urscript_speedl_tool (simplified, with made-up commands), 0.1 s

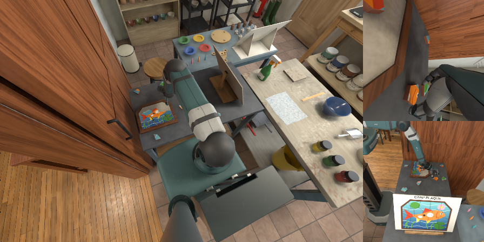R -126 932 722, 29 81 52, -88 1 48, 42, tips 15 8 125, 15 86 126, 6 43 74. Base. Camera 966, 0 90 43, 100 0 0

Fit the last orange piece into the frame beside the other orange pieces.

speedl(in_tool([0.001, 0.002, 0.007, 0.00, 0.00, 0.00]), a=5)
rq_move(146)
set_thumb([0.000, 0.022, 0.000])
set_index([0.000, -0.021, 0.000])
set_middle([0.000, 0.000, 0.000])
set_base([0.000, 0.000, 0.00])
